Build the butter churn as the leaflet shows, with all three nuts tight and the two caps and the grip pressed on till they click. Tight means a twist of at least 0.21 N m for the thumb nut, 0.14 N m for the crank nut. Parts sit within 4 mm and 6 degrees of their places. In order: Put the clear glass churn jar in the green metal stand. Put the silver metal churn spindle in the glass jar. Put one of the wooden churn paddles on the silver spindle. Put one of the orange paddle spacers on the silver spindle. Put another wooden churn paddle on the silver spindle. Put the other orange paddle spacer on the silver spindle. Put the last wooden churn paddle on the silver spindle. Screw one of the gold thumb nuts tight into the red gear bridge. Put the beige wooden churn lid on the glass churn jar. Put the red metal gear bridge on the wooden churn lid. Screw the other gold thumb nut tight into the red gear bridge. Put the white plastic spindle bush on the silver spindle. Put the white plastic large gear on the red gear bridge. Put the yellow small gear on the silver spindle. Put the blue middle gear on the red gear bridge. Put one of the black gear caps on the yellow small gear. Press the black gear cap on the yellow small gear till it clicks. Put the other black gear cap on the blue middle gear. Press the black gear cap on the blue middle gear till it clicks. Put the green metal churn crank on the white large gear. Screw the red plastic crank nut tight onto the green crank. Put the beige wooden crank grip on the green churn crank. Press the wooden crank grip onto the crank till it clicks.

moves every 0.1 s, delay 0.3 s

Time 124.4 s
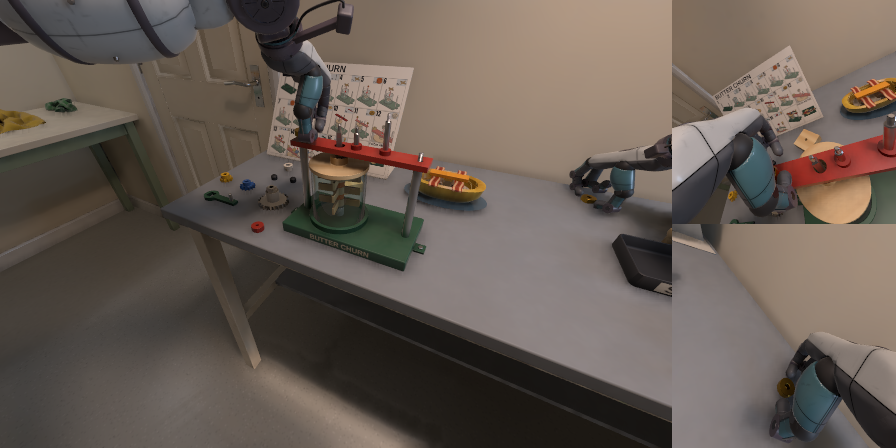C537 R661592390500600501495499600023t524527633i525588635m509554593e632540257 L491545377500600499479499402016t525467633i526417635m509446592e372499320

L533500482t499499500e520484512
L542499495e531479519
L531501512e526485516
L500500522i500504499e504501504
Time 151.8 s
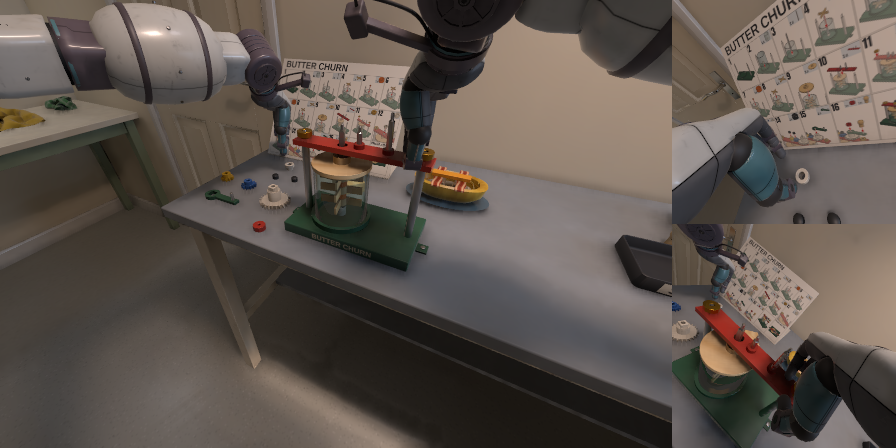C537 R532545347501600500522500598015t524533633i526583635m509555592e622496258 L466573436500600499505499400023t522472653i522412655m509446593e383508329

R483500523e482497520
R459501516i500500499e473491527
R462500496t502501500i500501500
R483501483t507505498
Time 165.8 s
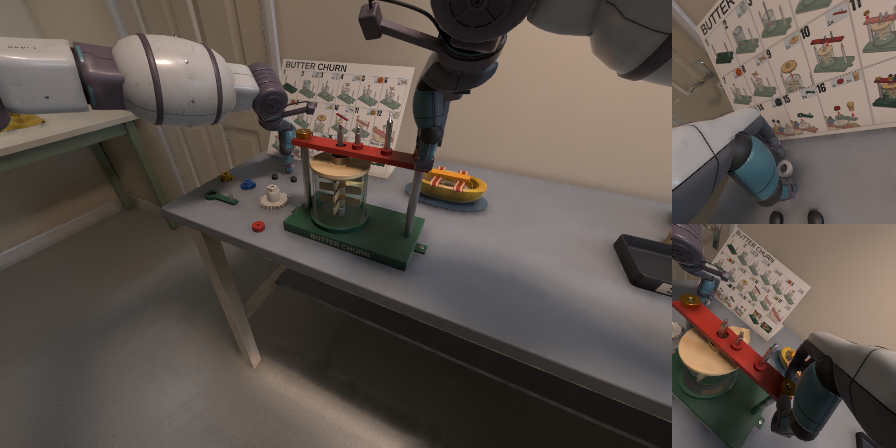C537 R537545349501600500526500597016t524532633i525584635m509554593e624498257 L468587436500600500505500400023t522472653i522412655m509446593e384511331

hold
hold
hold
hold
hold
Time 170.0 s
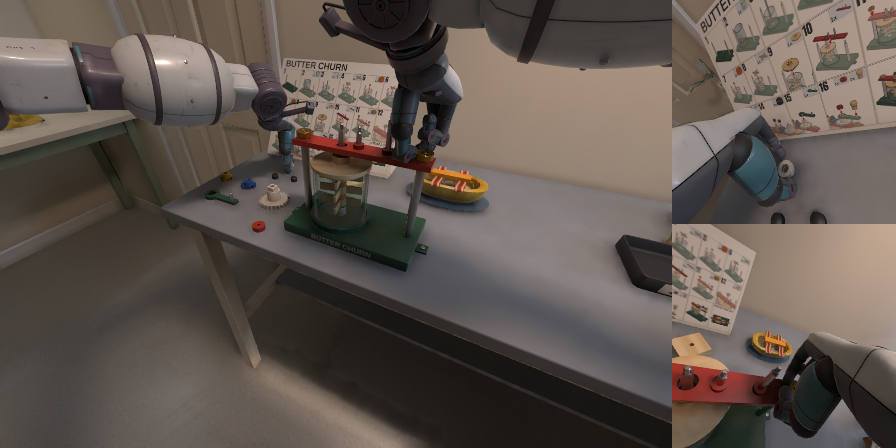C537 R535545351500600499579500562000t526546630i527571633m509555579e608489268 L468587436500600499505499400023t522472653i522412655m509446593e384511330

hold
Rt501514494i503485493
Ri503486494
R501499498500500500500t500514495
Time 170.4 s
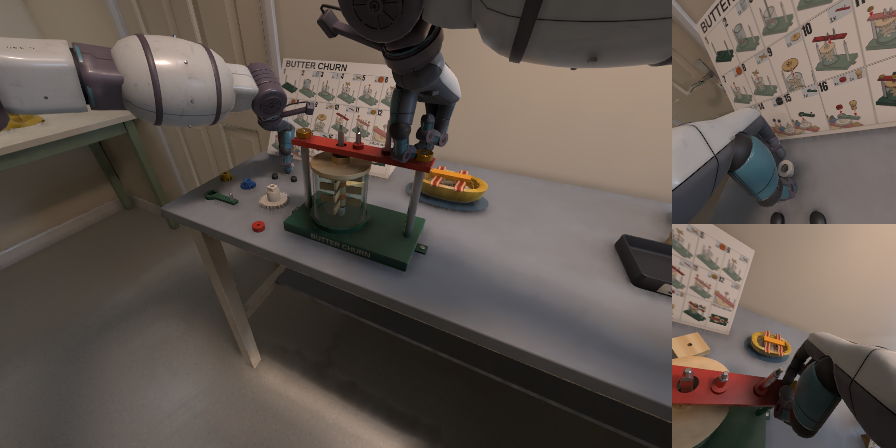C537 R534546351501600498579500561000t526547629i528568632m509555579e606490269 L468587436500600500505500400023t522472653i522412655m509446593e384511331

Ri503486493
Rt500514494i503485493
Ri503484492
Rt500515492
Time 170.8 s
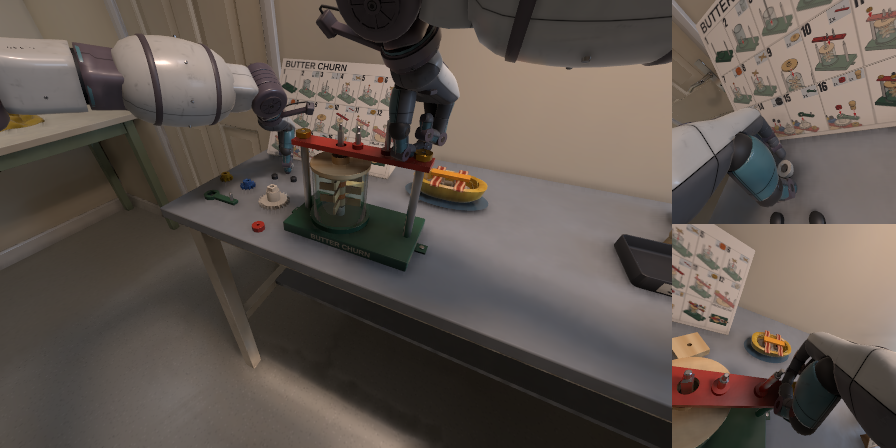C537 R534546352501600498579500561000t527550630i528566633m509555579e606490270 L468587436500600499505499400023t522472653i522412655m509446593e384511331

R501501497t500513492i503486491
Rt498504496i501495495m500499504
Rt497490500i498511500m500500507
Rt497483503i497519502m500498510
Rt497481505i497520503m500499510
Rt498488502i498515502m500500507
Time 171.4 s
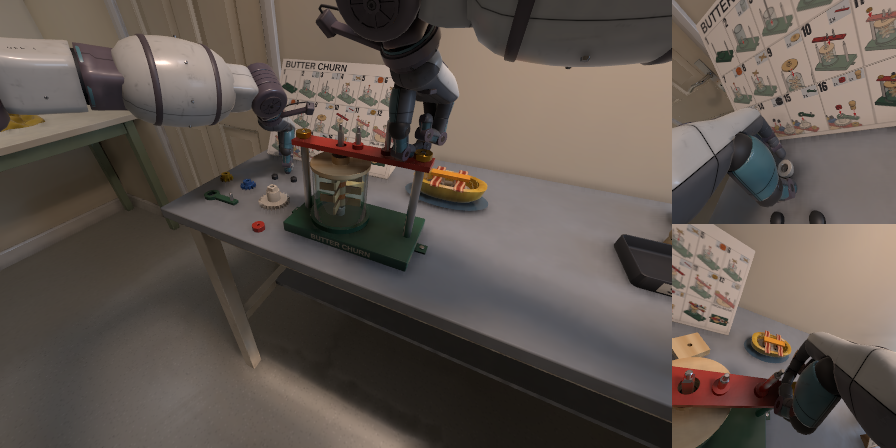C537 R534545352501600498579500561000t527549630i528566633m509555581e606490270 L468587436500600499505499400023t522472653i522412655m509446593e384511331

Rt499496500
Rt500498500i500499500
Rt501500500i500496500
Rt501500500
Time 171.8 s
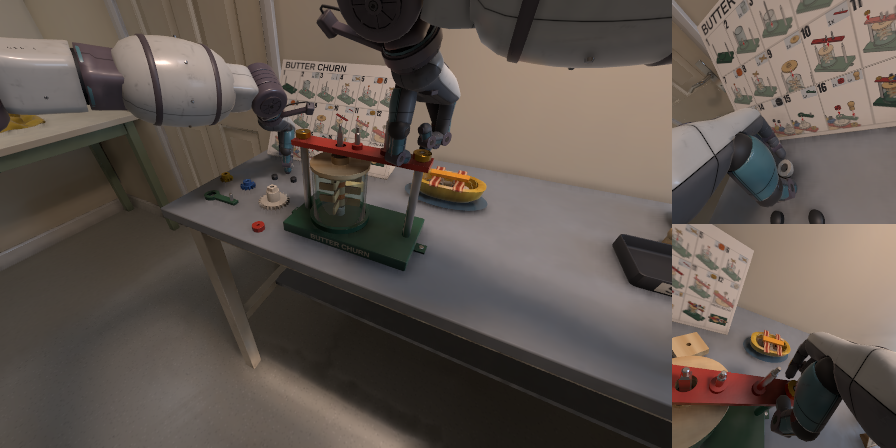C537 R534545351501600498579500561019t524531633i525588635m509554592e606490270 L468587436500600500505500400023t522472653i522412655m509446593e384512331

Ri500498500
Rt500499501
Rt500502500i500497499m500500499
Rt501505499i501494498m500500496
R501500499500499500500t501506498i501493497
R503499496501496501500t501504499i501494498m500500496
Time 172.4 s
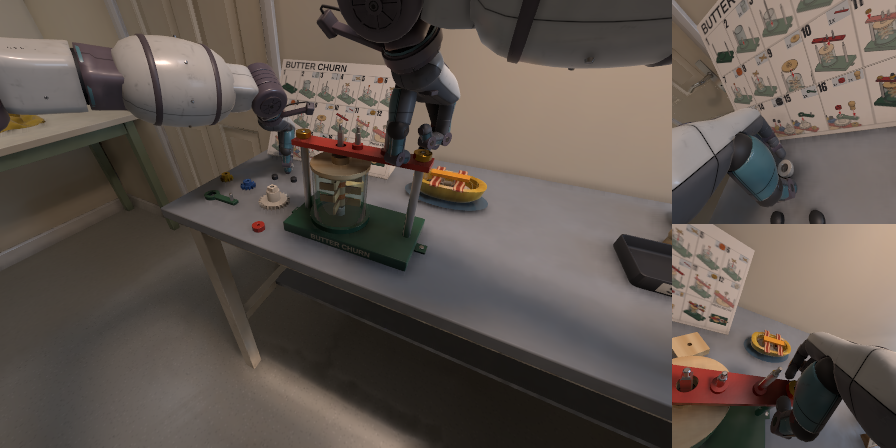C537 R534545351501600498579500561018t524531633i525585636m509554593e606490270 L468587436500600500505500400023t522472653i522412655m509446593e384511331

R503498493502493501500t500497501i500501500m500499500
R503497493501489500500m500500504
R503498496500486500500
R503500499500484500500
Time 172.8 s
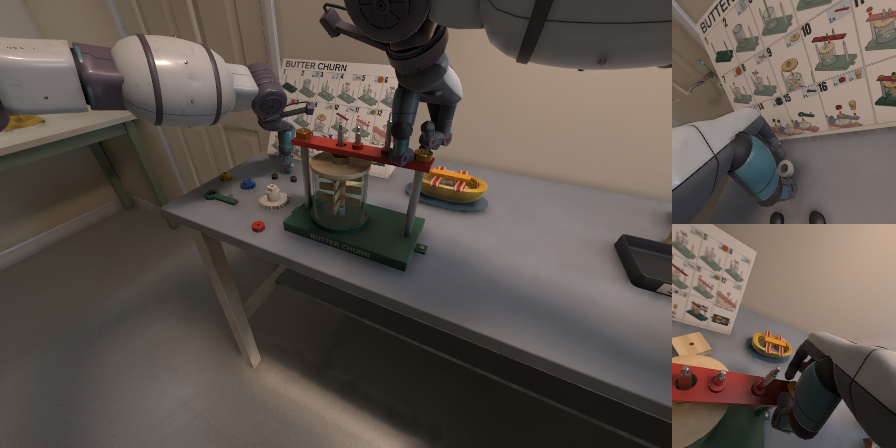C537 R535545351500600499577501564012t525536632i526583635m509554588e608490268 L468587436500600499505499400023t522472653i522412655m509446593e384511331

R502501501500483500500e516505488
R502500500500483501500
R502499499500484501500
R502500499500484501500
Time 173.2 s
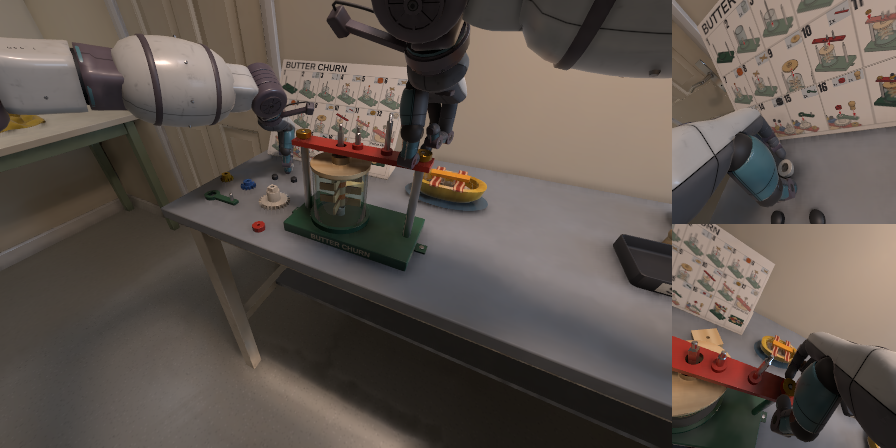C537 R536545350501600500561500579016t524532633i526584635m509554592e614492264 L468587436500600500505500400023t522472653i522412655m509446593e384511331

R502501500500484500500
R502500500500485500500e513507490
R501500500500486501500
R501500500500490501500
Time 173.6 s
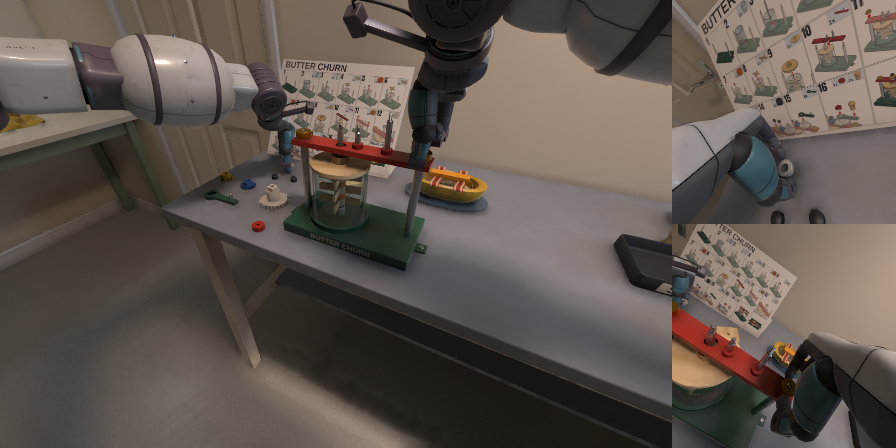C537 R537545349500600500540500591017t524532633i526584635m509554592e620495260 L468586436500600500505500400023t522472653i522412655m509446593e384511331

R502501500500494500500
R500500500500497500500
hold
hold
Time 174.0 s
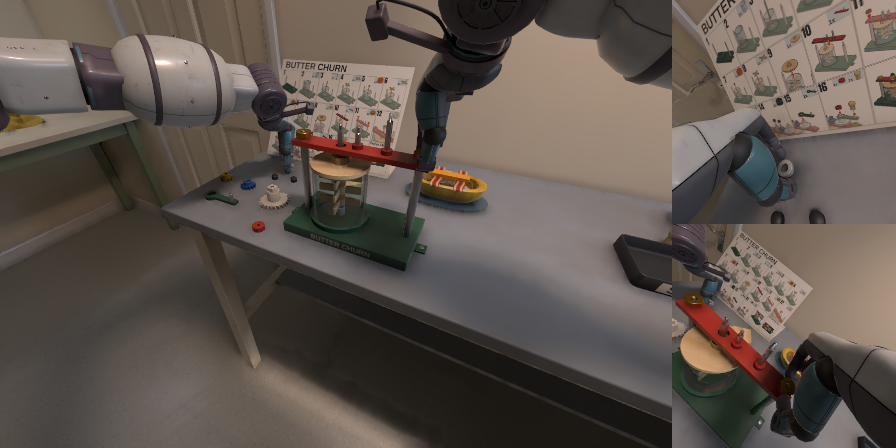C537 R537545349500600500524500597017t524532633i526584635m509554592e624499257 L468587436500600500505500400023t522472653i522412655m509446593e384512331

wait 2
Rt500502500i500498500
Rt500505500i501495500
hold
Rt500498500i500499500
Rt500503498i500496498m500500499
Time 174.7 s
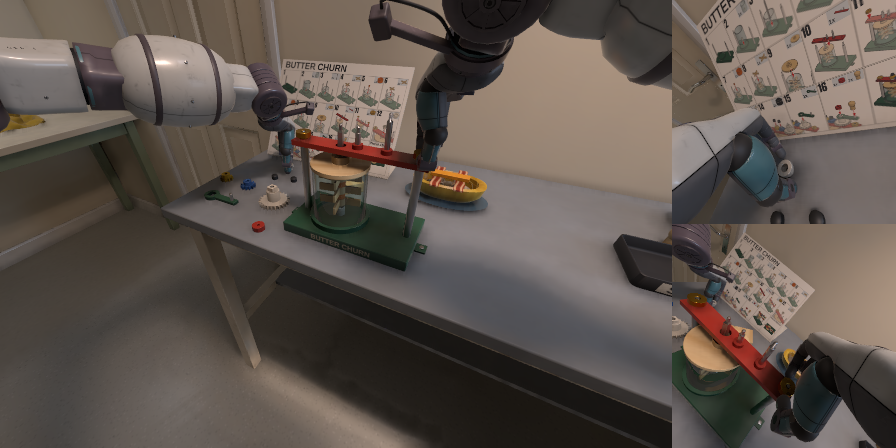C537 R537545349500600500522500598016t524533633i526584635m509554592e625499256 L468587436500600500505500400023t522472653i522412655m509446593e384511331

Rt501511496i502489495m500500496
Rt502519493i503483492
Rt502518493i503484492m500500496
R500499500500501500500t502519492i503482492m500500496
R501499500500506500500m500500496
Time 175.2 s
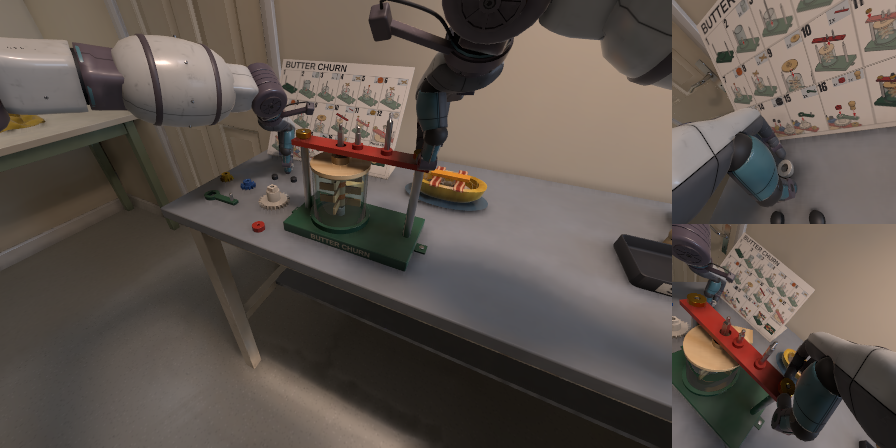C537 R537545349500600500522500598011t524535633i526580634m509554591e625499256 L468587436500600500505500400023t522472653i522412655m509446593e384511331

R501499500500510500500m500500496
R500499500500512500500m500500496
R501500500500513500500e491490505
R502500499500513500500m500500496
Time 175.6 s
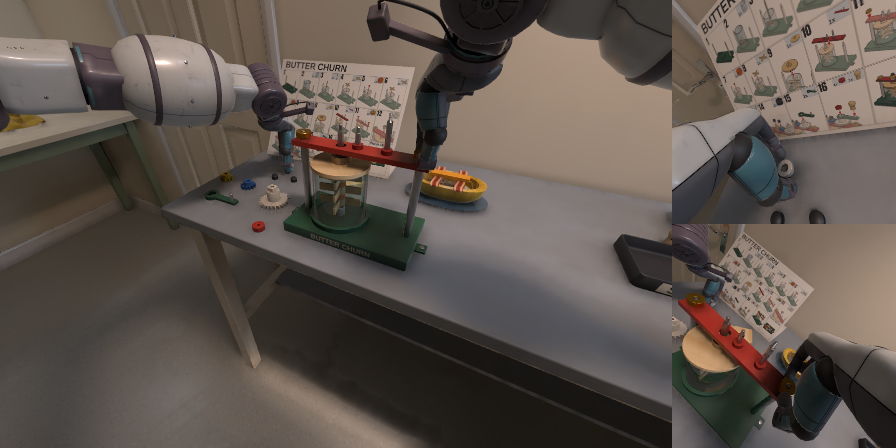C537 R537545349500600500525500597010t524537633i526580634m509555585e625499257 L468587436500600500505500400023t522472653i522412655m509446593e384511331

R501499499500512500500
R501499499500512500500
R502499498500512500500t504518492i503483492m500501499
R502499498500513500500
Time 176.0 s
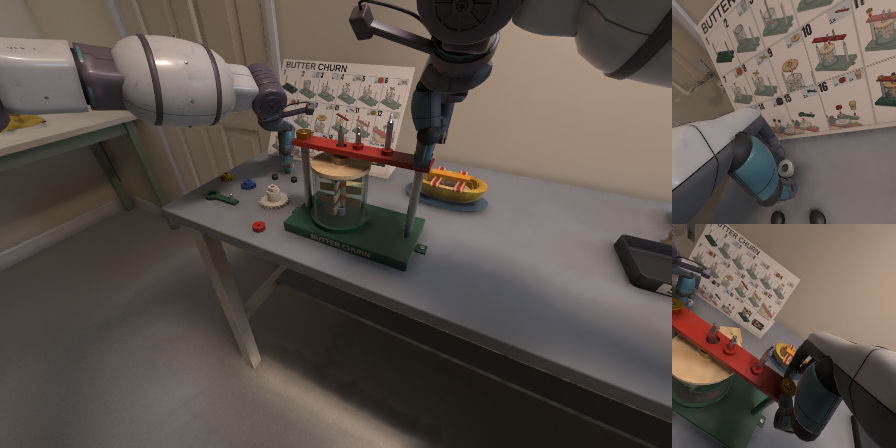C537 R537545349500600500541500591010t522537633i527579634m509555581e621496259 L468587436500600500505500400023t522472653i522412655m509446593e384511331

R502499498500513500500
R502499498500513500500e490492505
R502500498500512500500
R500500499500512500500
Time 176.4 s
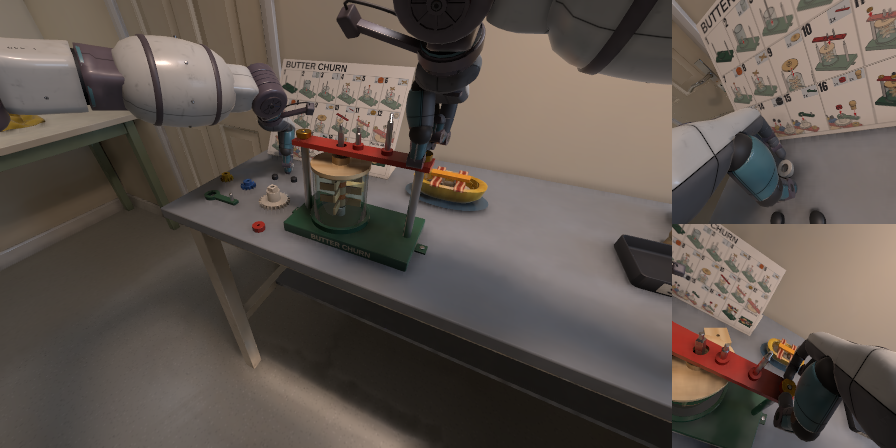C537 R537545349500600500556500583009t523537632i527579634m509555579e617494262 L468587436500600500505499400023t522472653i522412655m509446593e384511331

R500499499500513500500
R500499499500513499500
R500500499500511499500
hold
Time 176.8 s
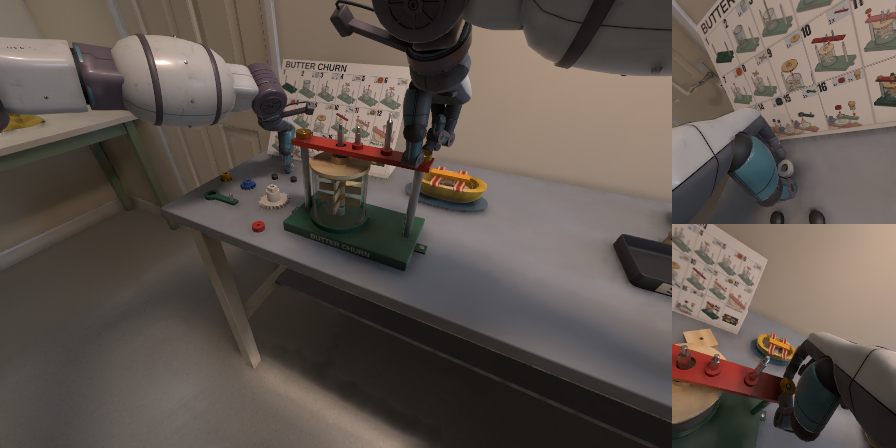C537 R537545349500600500570500572009t522537632i527578634m509556578e613491265 L468587436500600500505500400023t522472653i522412655m509446593e384511331

Rt508517492
hold
hold
R500499499500506500500
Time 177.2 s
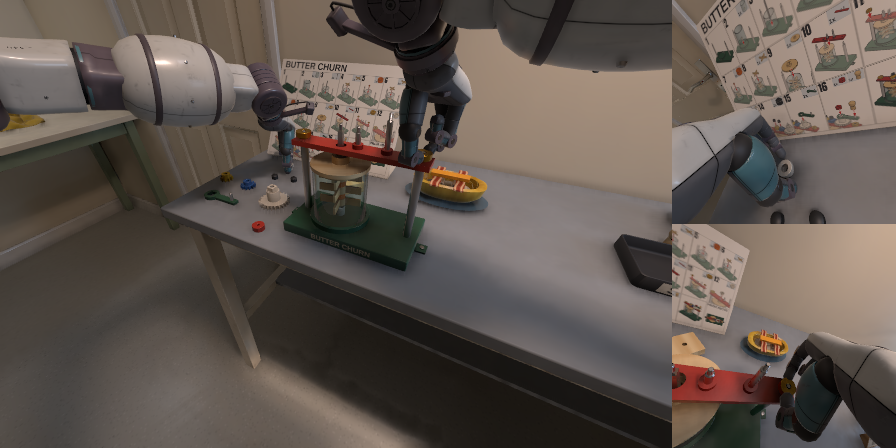C537 R537545349500600500579500561009t520538632i528578634m509556578e610490267 L468587436500600500505500400023t522472653i522412655m509446593e384511331

R500499499500511500500e489495506
R499500499500514500500
R499499499500513500500
R499499499500509500500t509518492
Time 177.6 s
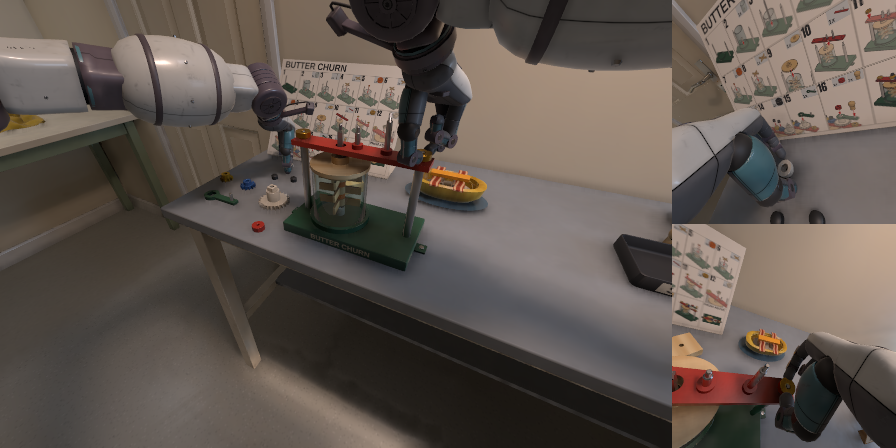C537 R537545349500600500582500558009t521537632i528578634m509556578e609490268 L468587436500600500505500400023t522472653i522412655m509446593e384511331

hold
hold
R500500499500500500500
Rt511518492
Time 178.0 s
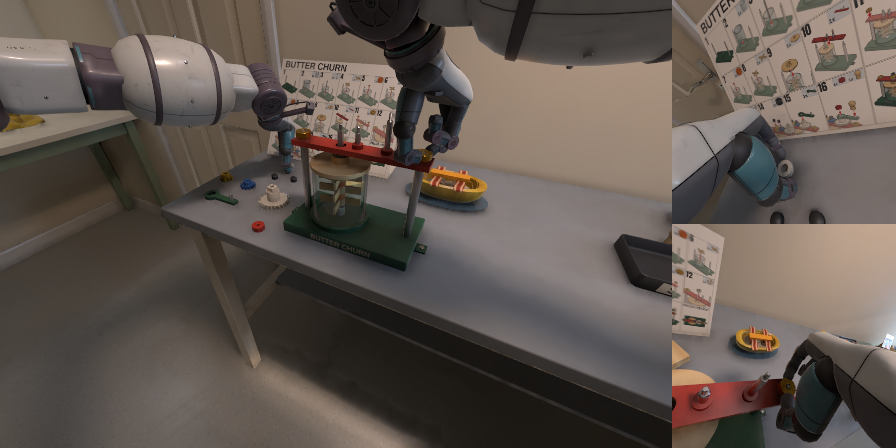C537 R537545349500600500589500546009t519537632i528579634m509556578e605489270 L468587436500600500505500400023t522472653i522412655m509446593e384511331

hold
hold
hold
Lt499498500i500503500
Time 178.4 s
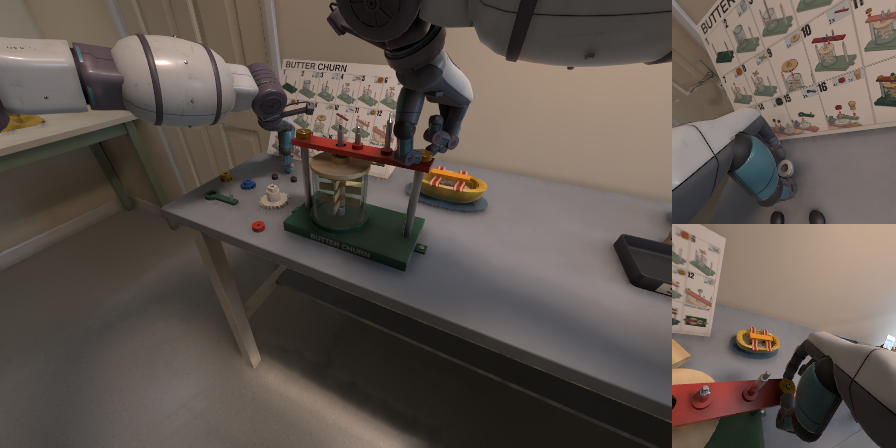C537 R537545349500600500588500547009t520537632i528578634m509556578e606489270 L468587436500600500505500400023t522472653i522412655m509446593e384511331

Lt500495500i501506500
Rt512519492i501484493 Lt500495500
Lt500496500i501506500
Lt500496500i501505500
Li500505500
Lt499500500i500503500
Lt500497499i500504499m500500499
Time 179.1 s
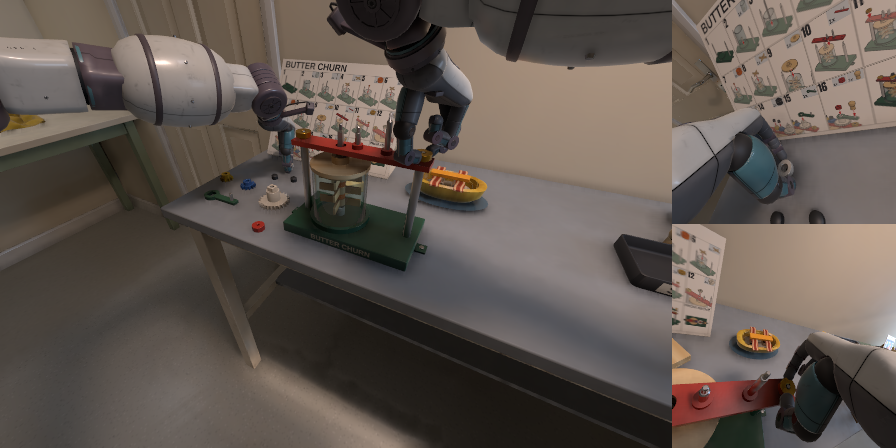C537 R537545349500600500588500547009t520537632i527579634m509556578e606489270 L468587436500600500505500400015t522467653i523418655m509446593e384511331

Lt501492498i501508497m500500496
Lt501488497i501511496
Rt513519491i502485493 Li502510497m500500496
Lm500500496
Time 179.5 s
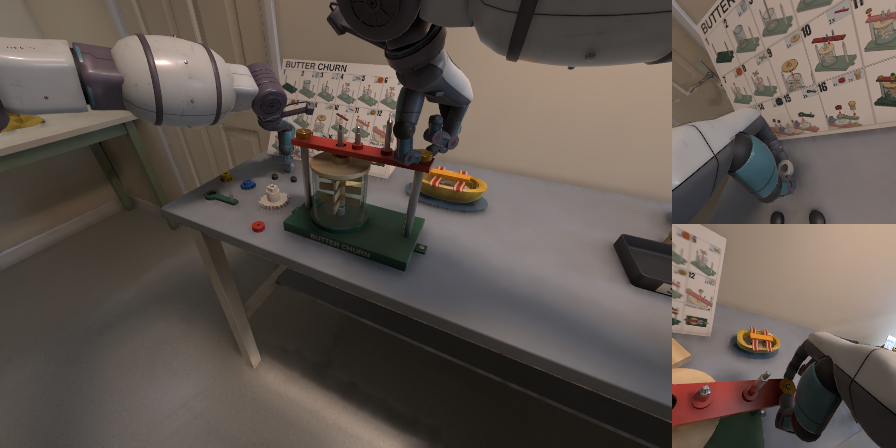C537 R537545349500600500588500548009t521537632i527579634m509556578e606489270 L468587436500600500505500400013t521467653i523421655m509446593e384511331

Lm500500496
Lm500500496
hold
Rt508514495i501489496 L500499500m500500496
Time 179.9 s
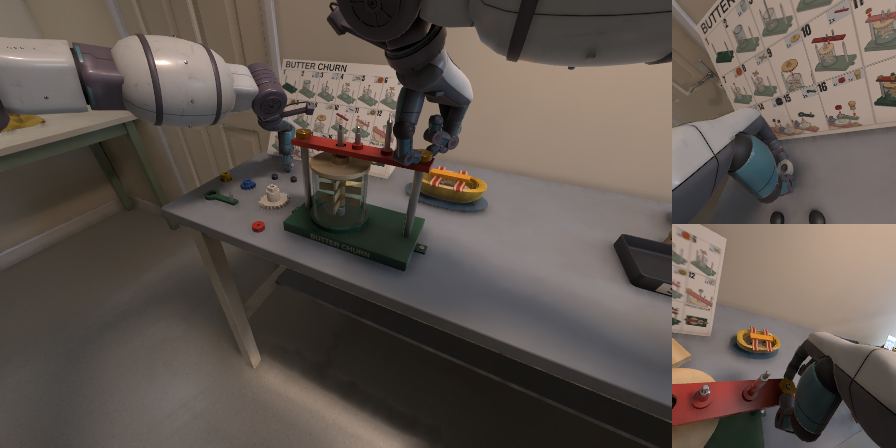C537 R537545349500600500588500548010t521537632i527579634m509556578e606489270 L468587436500600500505500400011t521465653i524422654m509445587e384511331

Rt503504499i500496499 L500495500
Rt500499500i500499500 L500491499m500500496
Ri500501500 L500489499
Rt502499500 L500490499
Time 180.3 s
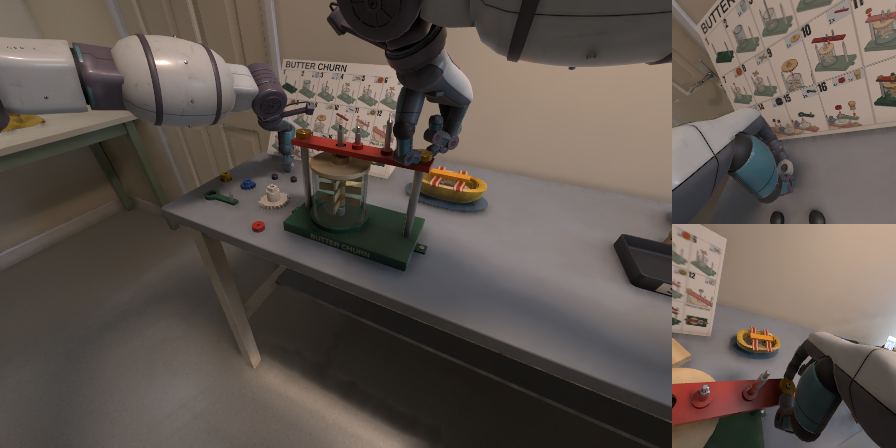C537 R537545349500600500588500548010t521537632i527579634m509556578e606489270 L468587436500600500505500400011t521465653i524422654m509445583e384511331

L500490500
Rt501496501i499502500 L502486498500501500500
Rt502493500i499505500m500499505 L508471491500503500500
R500497500t503493500i499506500m500498509 L516456481500506500500
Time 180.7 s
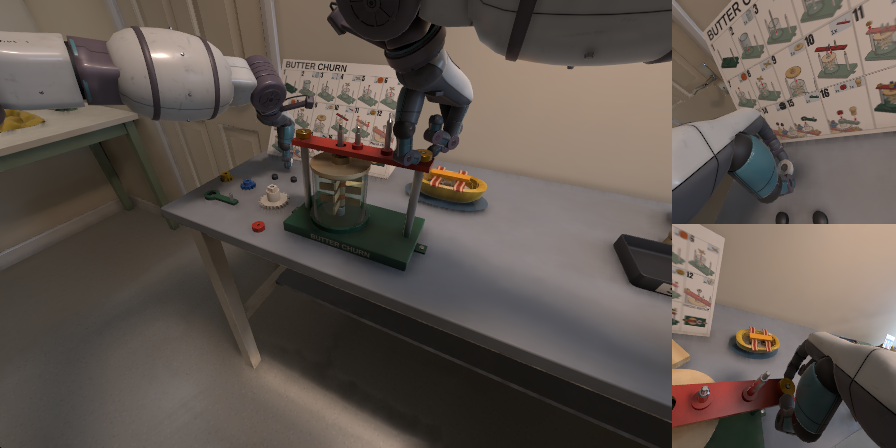C537 R537545349500600500588500547012t520535633i527581635m509556578e606489270 L468583436500600500505500400011t521465653i524422654m509445579e383510331

R500488499t502498500i499505500m500498509 L526453470500510500500
R502480498500498500500i499501500m500500508 L534459461500513500500e495489493
R508484496500488500500i500499500m500501505 L536464456499514500500e496490494
R516494494500479500500m500501504 L536466455499515500500e497489494
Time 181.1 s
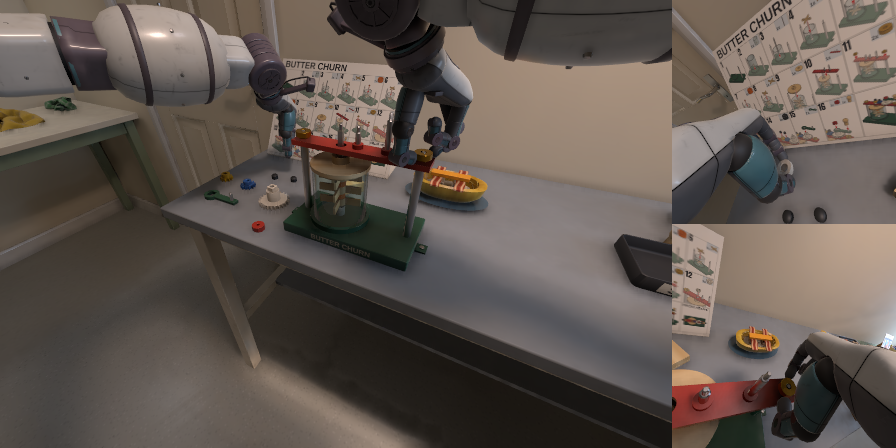C537 R537545349500600500589500546021t523529633i526586635m509554583e605489270 L471571432500600500500500400011t521465653i524422654m509445579e382506328

R521502492500474500500 L535466453499515500500e498488494
R522507491500472501500 L532466450499515500500e497488493
R521509491500471501500 L528466448499515500500e495489492
R520509491500472501500 L524467447499515500500e495490492
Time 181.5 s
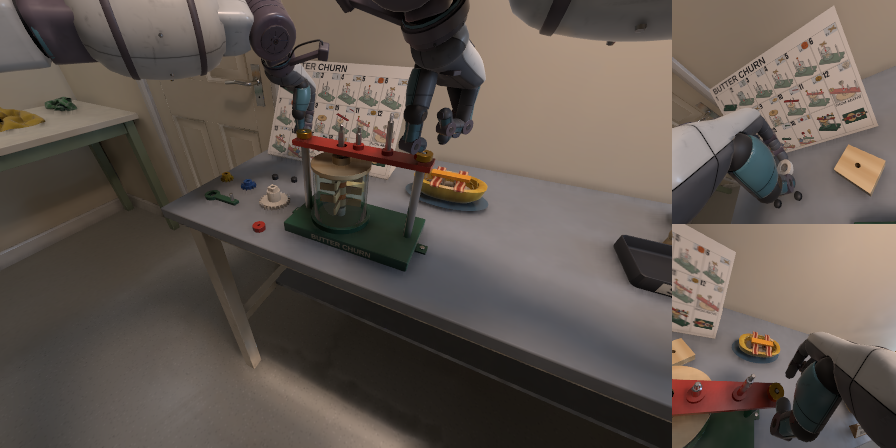C537 R540539347501600500580500559021t524529633i525587635m509554592e611488264 L485555414500600500480500402011t521465653i524422654m509445579e381501326

R519508492500473501500 L520466446499515500500e494491492
R518508493500476501500 L517467446499515500500
R514506495500482500500 L515470449499514500500
R509505496500488500500 L513475456499512500500t502489498m500499499
